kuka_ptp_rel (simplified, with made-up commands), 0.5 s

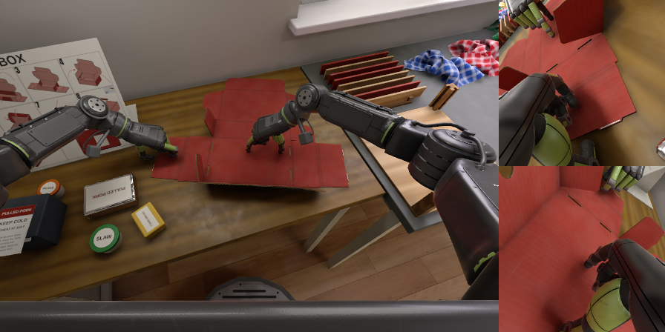R joints 63 23 -81 64 100 -55 -59, 526 -48 816, 1 -1 -100, 5 100 -1, 56, tips 13 -1 125, 13 97 125, 6 44 73, -9 40 64, -21 40 58. L joints 59 45 -78 58 121 -64 -92, 510 266 798, 1 -7 -100, -6 100 -7, 29, tips 16 -17 107, 16 -77 108, 6 -44 74, -10 -41 66, -21 -39 60. Torso joints 452. Base. Head 0 57. Camera 89 0 1408, 54 0 -84, 0 -100 0

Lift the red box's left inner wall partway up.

R: PTP_REL {A1 -0.01, A2 0.10, A3 0.00, A4 0.15, A5 -0.02, A6 0.04, A7 0.04}
R: GRIP(55.1)
L: PTP_REL {A1 -1.25, A2 -0.47, A3 2.60, A4 0.25, A5 2.39, A6 -0.87, A7 -1.32}
L: GRIP(29.7)
